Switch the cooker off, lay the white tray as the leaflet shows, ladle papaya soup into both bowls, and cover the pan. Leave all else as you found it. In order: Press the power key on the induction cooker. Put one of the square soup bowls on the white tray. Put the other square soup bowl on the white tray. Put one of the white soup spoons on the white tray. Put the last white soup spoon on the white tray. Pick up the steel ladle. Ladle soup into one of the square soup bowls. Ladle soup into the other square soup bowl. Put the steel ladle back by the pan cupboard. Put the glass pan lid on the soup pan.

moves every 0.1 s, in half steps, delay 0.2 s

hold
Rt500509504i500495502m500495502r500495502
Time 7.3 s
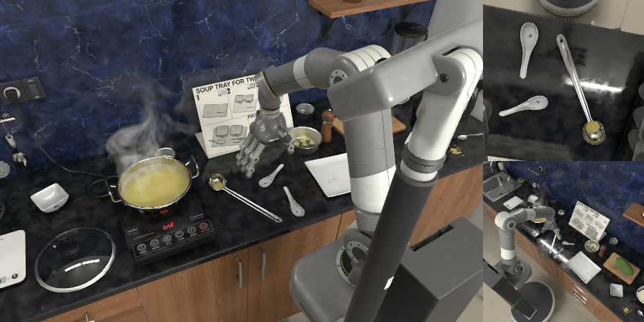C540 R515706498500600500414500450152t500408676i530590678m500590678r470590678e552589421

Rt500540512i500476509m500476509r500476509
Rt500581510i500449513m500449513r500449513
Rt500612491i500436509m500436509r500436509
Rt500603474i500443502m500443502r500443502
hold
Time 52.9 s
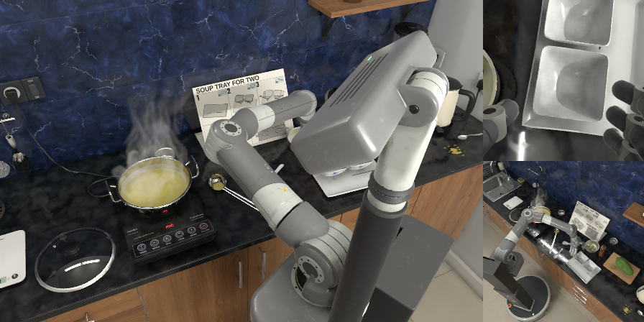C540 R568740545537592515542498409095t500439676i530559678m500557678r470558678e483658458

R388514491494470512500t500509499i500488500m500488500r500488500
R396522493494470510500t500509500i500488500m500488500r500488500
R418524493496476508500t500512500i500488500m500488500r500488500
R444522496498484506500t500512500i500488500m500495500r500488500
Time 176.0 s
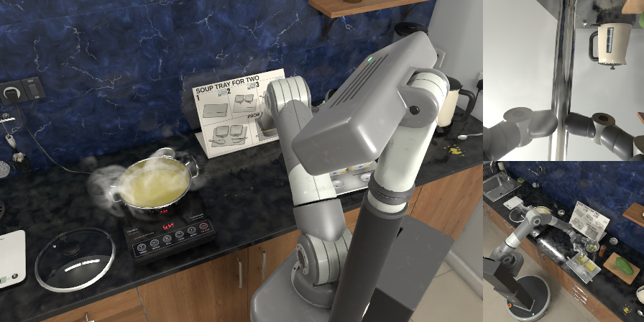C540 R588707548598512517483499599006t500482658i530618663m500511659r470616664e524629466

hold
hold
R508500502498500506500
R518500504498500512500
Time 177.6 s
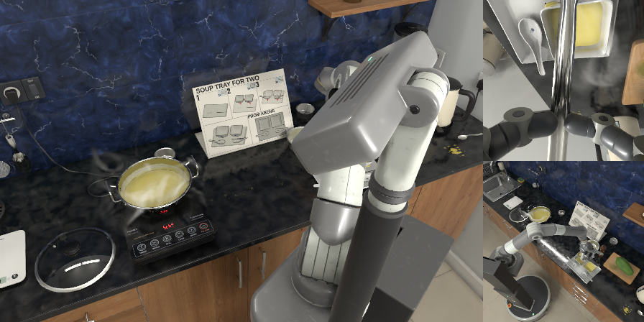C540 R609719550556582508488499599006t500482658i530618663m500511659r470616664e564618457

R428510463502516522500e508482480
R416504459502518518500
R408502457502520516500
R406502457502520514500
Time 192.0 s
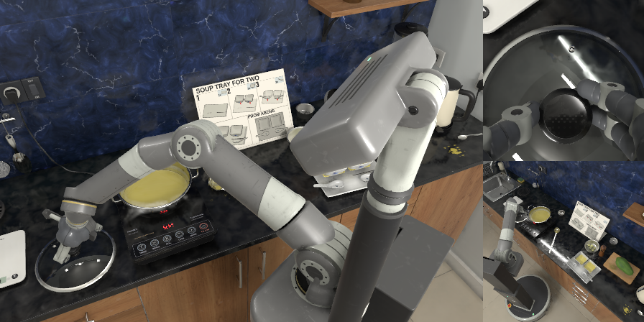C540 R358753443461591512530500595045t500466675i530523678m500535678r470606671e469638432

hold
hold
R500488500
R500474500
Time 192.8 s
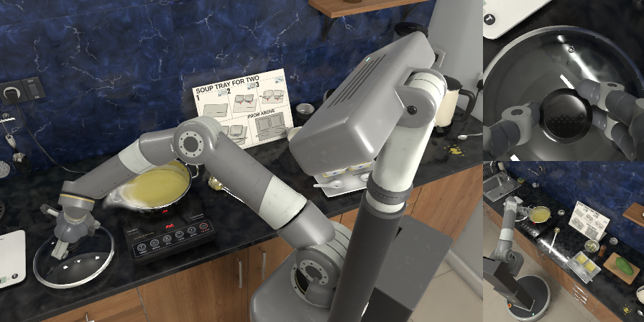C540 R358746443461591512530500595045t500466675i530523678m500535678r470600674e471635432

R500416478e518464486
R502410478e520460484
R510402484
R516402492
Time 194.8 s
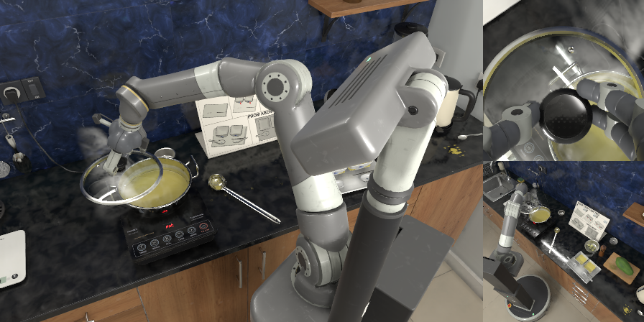C540 R402692478461591512529500596045t500466675i530522678m500535678r470600674e517601435

R558532560
R550530552t500518495m500483495
R538522538
R524514524
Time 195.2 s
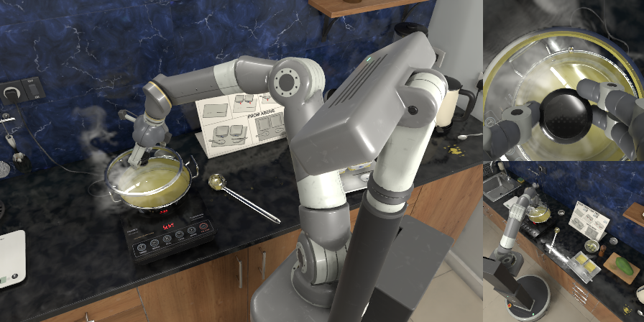C540 R414698490461592511529500596045t500466675i530522678m500535678r470600674e525603441

R512504510
hold
hold
hold
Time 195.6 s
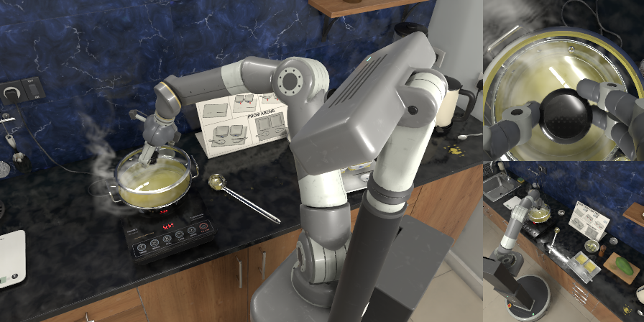C540 R419702497461592511529501596045t500466675i530522678m500535678r470600674e528605444

R498506498
R496516498
R496528498
R496536498e494514516
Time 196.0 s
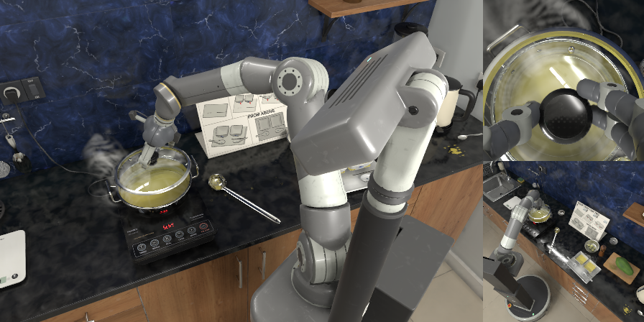C540 R419704496462592511529500596045t500466675i530522678m500535678r470600674e527605444

R496536496
R498530498
R502524498
R502516498
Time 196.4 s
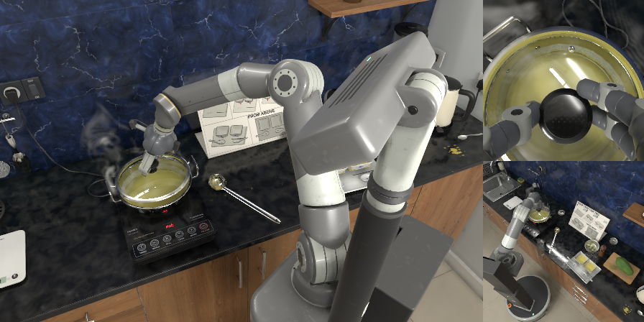C540 R418712496462592511529500596045t500466675i530522678m500535678r470600674e525608447

R502510500
R502508500
R502504500
R500502500
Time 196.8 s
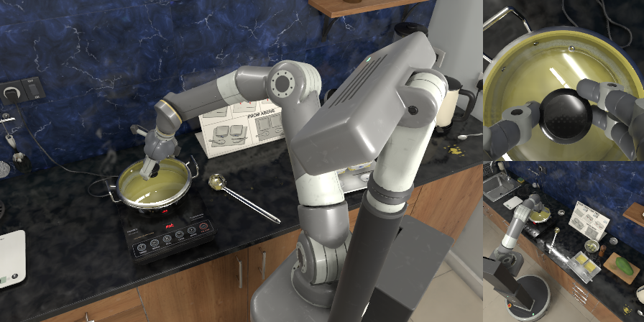C540 R418716496462592512529500596045t500466675i530522678m500535678r470600674e524609449

hold
hold
R500504498t500509498i500493498m500491498
Rt500499500i500499500m500500501
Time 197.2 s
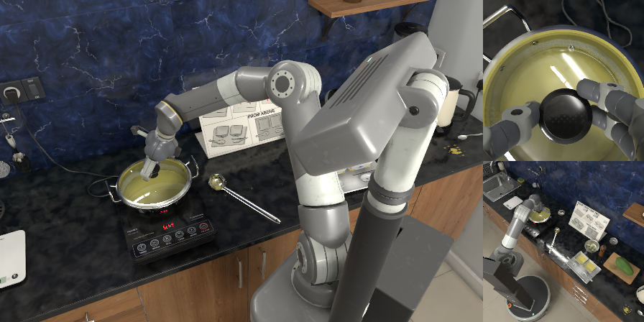C540 R418717496461591512529500596045t500466675i530522677m500534678r470600674e524609449

Rt500498500i500501500m500501500
Rt500497500i500503500m500503500
Rt500497500i500504500m500504500
R500500500t500493500i500513500m500508500r500507496
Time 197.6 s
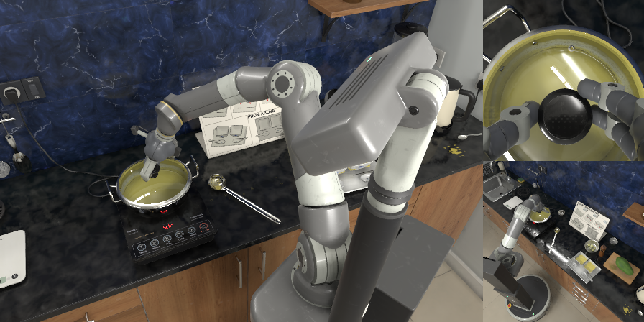C540 R418717496461591512530500596049t500464675i530524678m500536678r470600674e524609449

Rt500485500i500527500m500515500r500513491
Rt500483500i500527500m500516500r500514491
Ri500517500m500510500r500513490
Rt500493500i500506500m500503500r500512490
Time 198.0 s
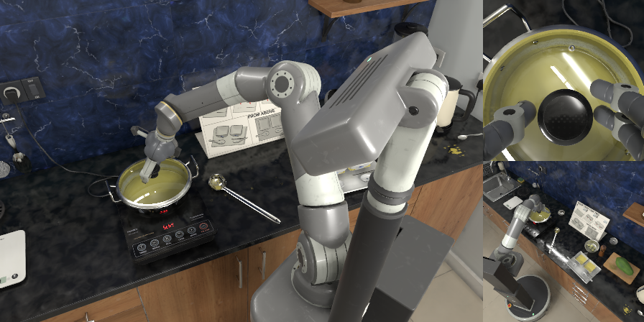C540 R418717496462592512529500596069t500455676i530542678m500547678r470609669e524609449

Rr500509492
hold
Rr500503498
Rr500502499
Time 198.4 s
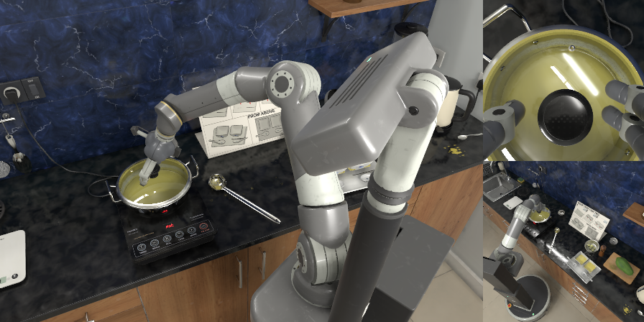C540 R418717496462592512529500596084t500446676i530553678m500553678r470622659e524609449

R500496500
R500490500
R500478500t500491500i500508500m500508500
R500462500t500483500i500516500m500516500
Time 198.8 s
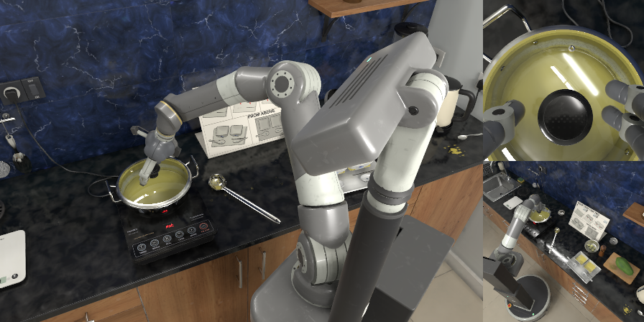C540 R418716496462592512529500596085t500445676i530553678m500553678r470625657e524609449

R500442500t500478500i500523500m500523500
R502420500t500472500i500526500m500526500e516478480
R502408500t500478501i500521500m500521500e516478478
R500412500t500487501i500514499m500514499e510480476
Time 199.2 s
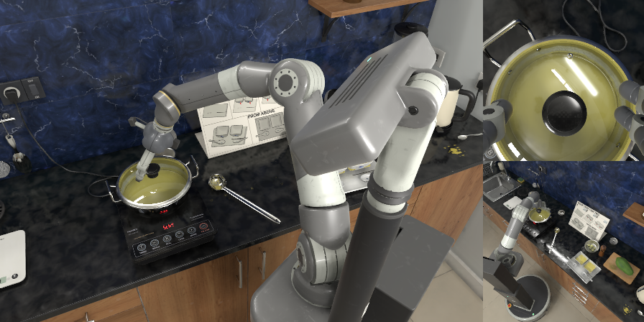C540 R418706496462592512530500596121t500428676i530572679m500572679r470625657e525607446

R498430500e506486482
R498454500t500496499
R500476502
R500492500
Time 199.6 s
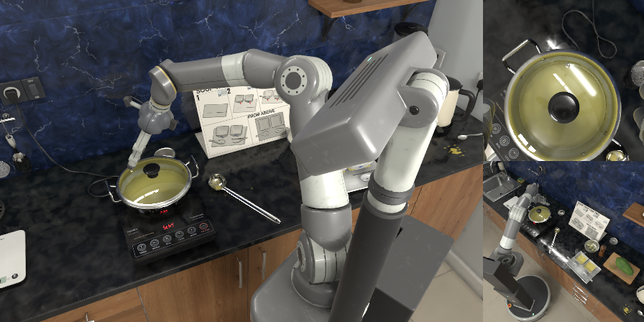C540 R418689496461591512530500596152t500411677i530591678m500591678r470625657e528602441

hold
hold
hold
hold
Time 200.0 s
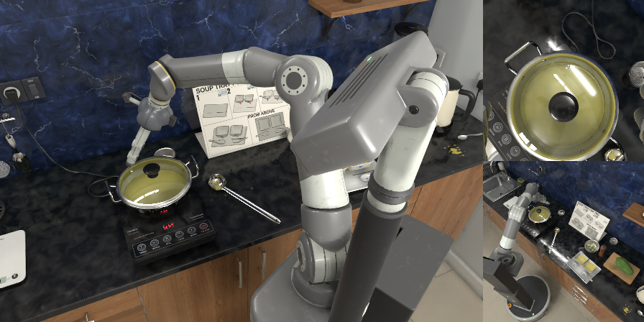C540 R418687496462592512529500596152t500407676i530591678m500591678r470625657e528602440

hold
R500502500
hold
hold
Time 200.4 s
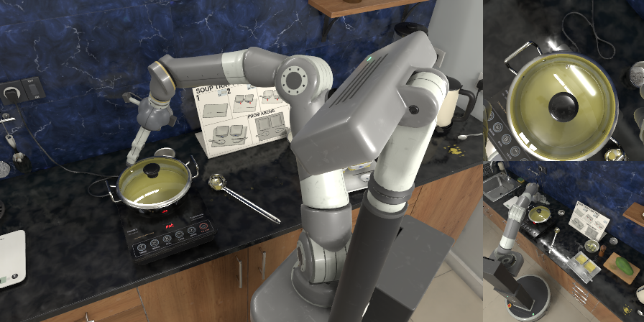C540 R418687496462592512529500596152t500407676i530591678m500591678r470625657e528602440

hold
hold
hold
hold
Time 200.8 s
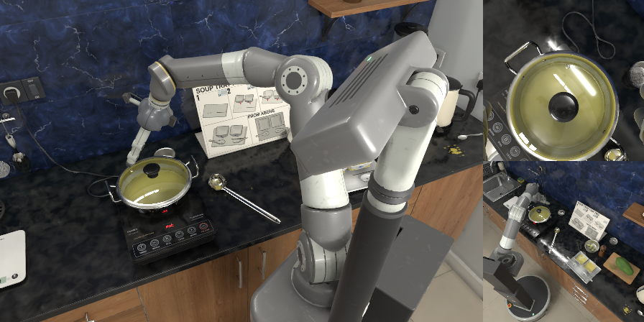C540 R418687496462592512529500596152t500407676i530591678m500591678r470625657e528602440

hold
hold
hold
hold
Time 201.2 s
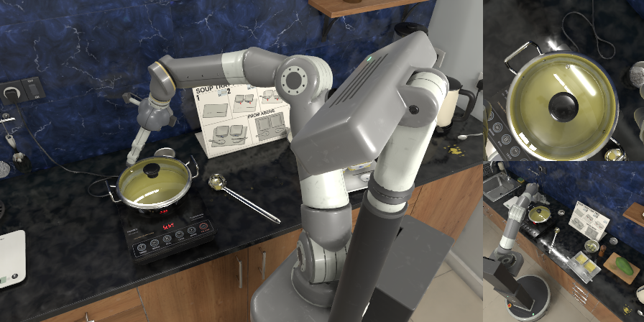C540 R418687496462592512529500596152t500407676i530591678m500591678r470625657e528602440

hold
hold
hold
hold
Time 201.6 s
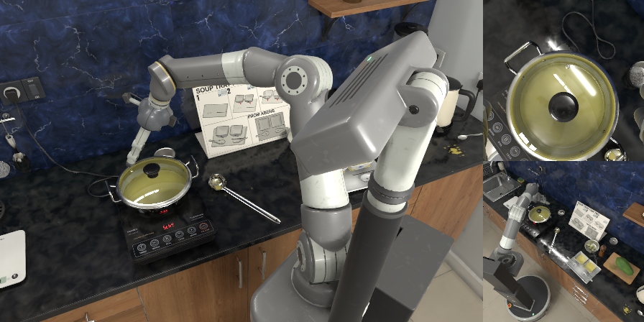C540 R418687496462592512529500596152t500407676i530591678m500591678r470625657e528602440

hold
hold
